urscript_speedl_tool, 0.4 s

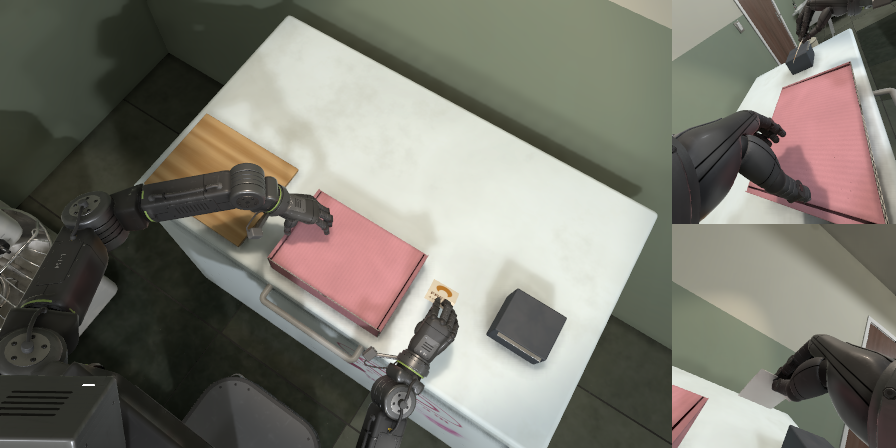R 207 1021 232, 38 49 79, 42 -85 32, 0, tips 13 34 104, 17 42 105, 4 45 105, -10 40 102, -23 42 92. L -60 1051 401, 4 100 -9, -100 4 -5, 70, tips 13 2 105, 18 -81 106, 3 -80 105, -11 -81 102, -23 -80 90. Base. Camera 1183, 0 93 37, 100 0 0

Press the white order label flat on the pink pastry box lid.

speedl(in_tool([0.233, -0.045, 0.026, 0.00, -0.01, 0.01]), a=5) # right
rq_move(255) # right
set_thumb([0.000, 0.000, 0.000]) # right
set_index([0.000, 0.000, 0.000]) # right
set_middle([0.000, 0.000, 0.000]) # right
set_ring([0.000, 0.000, 0.000]) # right
set_little([0.000, 0.000, 0.000]) # right
speedl(in_tool([-0.019, -0.018, 0.001, -0.25, -0.01, 0.21]), a=5) # left
rq_move(33) # left
set_thumb([0.000, 0.000, 0.000]) # left
set_index([0.000, 0.000, 0.000]) # left
set_middle([0.000, 0.000, 0.000]) # left
set_ring([0.000, 0.000, 0.000]) # left
set_little([0.000, 0.000, 0.000]) # left
set_base([0.000, 0.000, 0.000])
